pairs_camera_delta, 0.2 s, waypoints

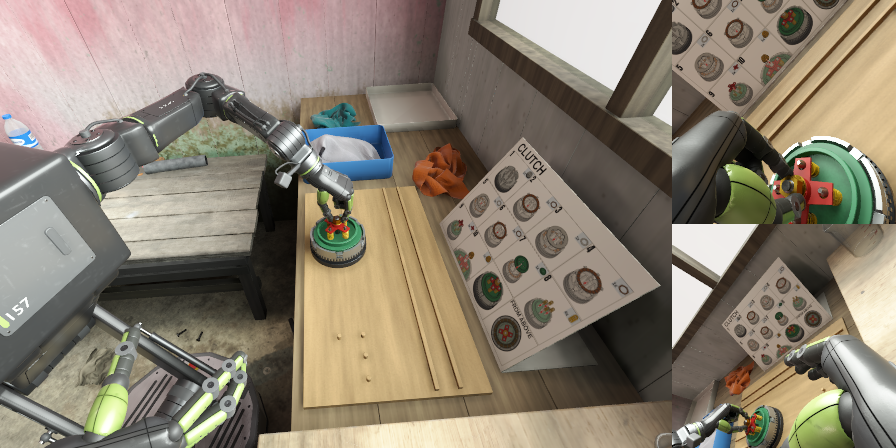R -163 137 364, 14 -60 79, 97 25 2, 96, tips 15 -12 123, 21 106 124, 4 106 125, -13 107 122, -28 104 102. L 3 -16 831, 5 72 69, -98 -9 16, 5, tips 16 -32 124, 15 -60 126, 7 -44 68, -10 -41 61, -22 -40 55. Base. Camera 1477, -4 -73 -69

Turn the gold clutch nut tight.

R: position x=+0 y=+0 z=+0 | L: position x=+0 y=+2 z=+2 rotation rx=+0.7 ry=+13.3 rz=+12.7 grip=-5 thumb thumb_x=+2 thumb_y=-23 thumb_z=-8 index index_x=+5 index_y=+23 index_z=-10 middle middle_x=+0 middle_y=+0 middle_z=-1 ring ring_x=+0 ring_y=+0 ring_z=+0 little little_x=+1 little_y=-1 little_z=-1 | base forward=+0 left=+0 turn_left=+0.0
